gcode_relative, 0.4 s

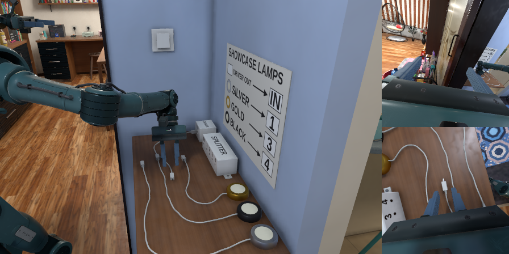R 298 -597 906, -37 -24 -90, -55 83 0, 29. L 539 145 1296, 46 -88 -7, -89 -46 1, 110. Base. Camera -399 -995 1400, 82 38 -42, 42 -91 0

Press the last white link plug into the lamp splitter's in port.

T1 G91 G1 X-7.7 Y-7.3 Z-23.6 A0.0 B0.0 C0.0 S23.2
